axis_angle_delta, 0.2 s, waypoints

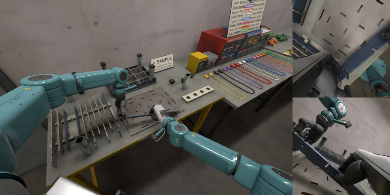R 523 139 76, 34 49 -80, 73 40 56, 0, tips 14 39 124, 19 53 125, 5 54 125. L 424 261 97, -75 -42 -51, -30 -48 83, 37, tips 16 -11 113, 15 -84 114, 6 -43 71. Base. Head 20 44. Camera 118 28 607, 68 24 -70, 33 -94 0

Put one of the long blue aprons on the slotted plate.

right position: 0.0 0.0 0.2; rotation: 0.75 -0.62 0.23 0.1; thumb: 0.3 2.0 -0.8; index: 0.0 -1.4 -0.6; middle: 0.0 -0.6 -0.3
left position: 0.0 0.0 0.0; gripper: 3.8; thumb: -0.1 0.0 0.0; index: 0.0 0.1 0.0; middle: 0.0 0.0 0.3
base: 0.0 0.0 0.0
head: 0.1 0.0
